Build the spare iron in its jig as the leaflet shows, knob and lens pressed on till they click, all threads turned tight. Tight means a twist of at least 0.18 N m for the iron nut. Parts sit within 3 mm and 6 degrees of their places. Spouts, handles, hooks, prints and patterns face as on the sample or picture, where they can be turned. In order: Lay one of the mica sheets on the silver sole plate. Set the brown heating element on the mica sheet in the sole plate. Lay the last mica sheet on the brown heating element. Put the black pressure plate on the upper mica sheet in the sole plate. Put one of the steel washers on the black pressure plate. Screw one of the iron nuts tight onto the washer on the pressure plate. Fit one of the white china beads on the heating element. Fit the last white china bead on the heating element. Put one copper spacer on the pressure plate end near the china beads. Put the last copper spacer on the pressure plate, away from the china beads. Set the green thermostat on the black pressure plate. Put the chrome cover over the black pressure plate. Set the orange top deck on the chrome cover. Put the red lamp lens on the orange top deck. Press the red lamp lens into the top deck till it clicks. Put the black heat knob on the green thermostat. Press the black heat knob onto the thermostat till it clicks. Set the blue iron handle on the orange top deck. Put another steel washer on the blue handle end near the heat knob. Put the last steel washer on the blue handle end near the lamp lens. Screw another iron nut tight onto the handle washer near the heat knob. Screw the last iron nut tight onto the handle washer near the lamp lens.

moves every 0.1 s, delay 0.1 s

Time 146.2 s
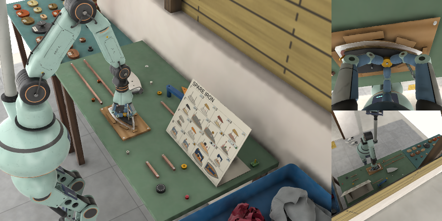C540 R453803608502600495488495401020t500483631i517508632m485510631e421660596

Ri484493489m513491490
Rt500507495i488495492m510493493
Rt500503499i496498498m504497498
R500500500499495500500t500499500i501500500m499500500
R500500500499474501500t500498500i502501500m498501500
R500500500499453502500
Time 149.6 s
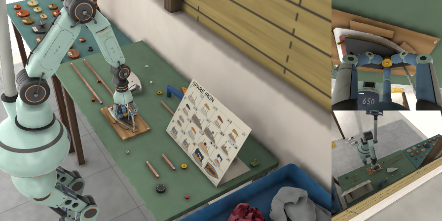C540 R453803608502600495536494407024t500481632i518508632m483510631e421660596

R501500500499443503500
R501500500499446503500
R500500500499467502500
R499500500499488501500
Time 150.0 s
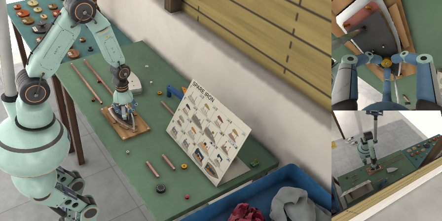C540 R453803608503600495592495460024t500480632i519509632m483511631e421660596

hold
hold
R501501500501501500500t500503501i496500501m502498502
R501501500501506500500t500505498i493498497m505496498
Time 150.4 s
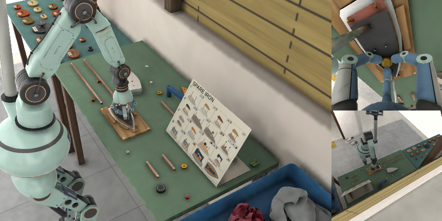C540 R453803608503600495593495464024t500480632i519509632m483511631e421660597

R500500500501526499500t500512493i484493489m514491490
R500500500501546498500t500515489i481490484m518489484
R500500500501555497500t500512492i484492488m516490488
R500500500501558497500t500513491i483491487m516490487
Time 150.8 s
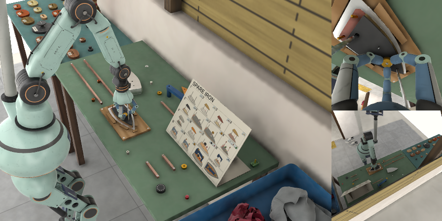C540 R453803608502600495567495426020t500483632i516508631m485510631e421660596

R500500500502559496500t500510493i487493490m513491490
R500500500503554496500t500509494i488494491m511492491
R501500500502534498500i487494491
R501500500500512500500t500507496i489496493m508493494
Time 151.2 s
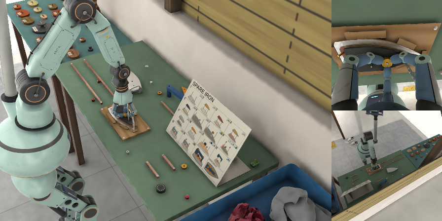C540 R453803608503600495492495400020t500483632i517508632m486510631e421660597

Ri490496494
R500500500t500507495i489495492m509493493
Rt500506496i491496494m507494495
R500500500500499500500t500502499i497499499m503498499
R500500500500494500500t500499500i501501500m499501500
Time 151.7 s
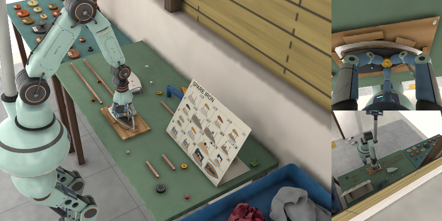C540 R453803608502600495488495401020t500483632i516508632m485510631e421660597

R500500500499475501500t500498500i502501500m498501500
R500500500499454502500
R500500500499444503500
R500500500498443503500
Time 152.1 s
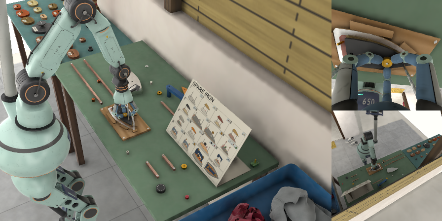C540 R453803608503600495536494407024t500481632i518509632m483511631e421660596

R501500500498443503500m501500500
R501501500499446503500t500499500
R500501500499466502500
Rt500499500
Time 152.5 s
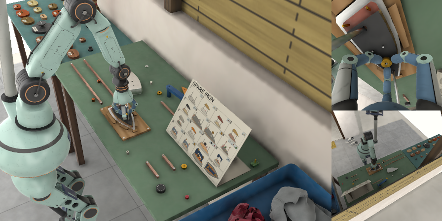C540 R453803608503600495591495460024t500480632i519509632m484511631e421660596

hold
R500500500
Rt500504501i496499501m498500502
Rt500505498i493498497m505495497
R500500500500505500500t500513492i482491488m516489488
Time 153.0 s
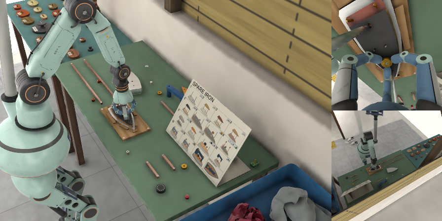C540 R453803608503600495593495464023t500481632i517509632m483511632e421660597

R500500500501526499500t500514490i481490485m519488485
R500500500502547498500t500512492i485492488m515491489
R500500500502556497500t500511493i485493489m513491490
R501500500502558497500m513491491
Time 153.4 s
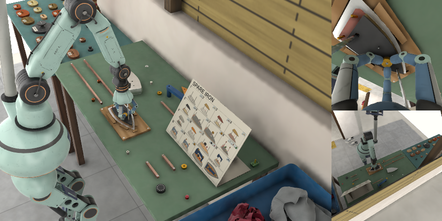C540 R453803607502600495566495425020t500482632i517507632m486510631e421660596

R501500500502558497500i484492488m514490490
R500501500502554497500t500511492m515489489
R500501500502534498500t500509493i486494490m511490491
R500501500501512499500t500510493i484496490m511488491
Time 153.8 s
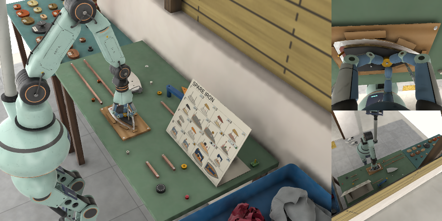C540 R453803607502600494493495400020t500483632i517505631m487513631e421660597

Ri484497490m510486491
Ri484498490m509486491
Rt500507495i489497493m507489494
Rt500503498i496499498m503496498
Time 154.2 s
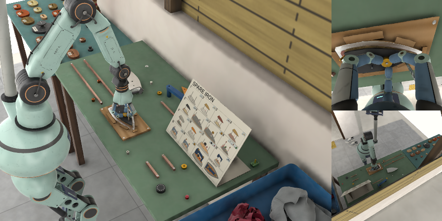C540 R453803607503600495488495401020t500483632i517505631m487513631e421660596

R500501500500499500500t500499500i501500500m499501500
Rt500497500i503502500m497502500
R500501500500495500500
R500500500499475501500
R500500500498453502500t500498500i501502500m499499500
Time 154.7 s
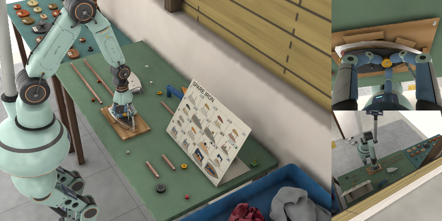C540 R453803607503600495496495400025t500480632i519506631m485515631e421660596

R500500500498443503500i500503501m498498501
R500500500498446503500t500498501i500503501
R501500500499467502500t500499501i500503501m498498501
Rm498498501
